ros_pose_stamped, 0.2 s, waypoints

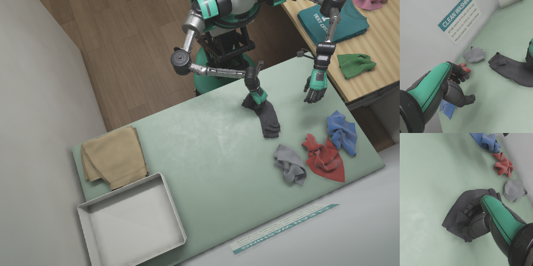R 556 -116 32, -17 -13 -98, 79 57 -22, 33, tips 15 23 124, 21 71 125, 4 71 125, -12 71 122, -28 73 110. L 679 74 151, 17 -11 -98, -85 48 -20, 45, tips 15 -17 125, 21 -77 125, 4 -76 125, -12 -77 122, -28 -79 110. Base. Camera 944 -578 1206, -27 10 -96, 40 92 -2
right_pose: {position: {x: 0.5559, y: -0.1157, z: 0.0322}, orientation: {x: -0.453, y: -0.885, z: 0.096, w: 0.049}}
right_gripper: {position: 0.0326}
right_thumb: {thumb_x: 0.0147, thumb_y: 0.0231, thumb_z: 0.1244}
right_index: {index_x: 0.0211, index_y: 0.0708, index_z: 0.1252}
right_middle: {middle_x: 0.0039, middle_y: 0.0707, middle_z: 0.1255}
right_ring: {ring_x: -0.0124, ring_y: 0.0713, ring_z: 0.1216}
right_little: {little_x: -0.0277, little_y: 0.0732, little_z: 0.1097}
left_pose: {position: {x: 0.6789, y: 0.0744, z: 0.1512}, orientation: {x: -0.500, y: 0.860, z: -0.090, w: 0.046}}
left_gripper: {position: 0.0450}
left_thumb: {thumb_x: 0.0153, thumb_y: -0.0166, thumb_z: 0.1247}
left_index: {index_x: 0.0211, index_y: -0.0767, index_z: 0.1255}
left_middle: {middle_x: 0.0043, middle_y: -0.0765, middle_z: 0.1252}
left_ring: {ring_x: -0.0124, ring_y: -0.0769, ring_z: 0.1220}
left_little: {little_x: -0.0275, little_y: -0.0792, little_z: 0.1095}
base: {forward: 0.0000, left: 0.0000, turn_left: 0.000}

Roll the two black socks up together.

right_pose: {position: {x: 0.5567, y: -0.1139, z: 0.0322}, orientation: {x: -0.454, y: -0.888, z: 0.064, w: 0.036}}
right_gripper: {position: 0.0420}
right_thumb: {thumb_x: 0.0147, thumb_y: 0.0178, thumb_z: 0.1243}
right_index: {index_x: 0.0210, index_y: 0.0744, index_z: 0.1252}
right_middle: {middle_x: 0.0039, middle_y: 0.0755, middle_z: 0.1255}
right_ring: {ring_x: -0.0124, ring_y: 0.0752, ring_z: 0.1215}
right_little: {little_x: -0.0275, little_y: 0.0765, little_z: 0.1096}
left_pose: {position: {x: 0.6784, y: 0.0743, z: 0.1507}, orientation: {x: -0.501, y: 0.860, z: -0.086, w: 0.048}}
left_gripper: {position: 0.0454}
left_thumb: {thumb_x: 0.0152, thumb_y: -0.0168, thumb_z: 0.1247}
left_index: {index_x: 0.0211, index_y: -0.0765, index_z: 0.1249}
left_middle: {middle_x: 0.0043, middle_y: -0.0762, middle_z: 0.1252}
left_little: {little_x: -0.0275, little_y: -0.0794, little_z: 0.1095}
base: {forward: -0.0001, left: 0.0004, turn_left: 0.000}
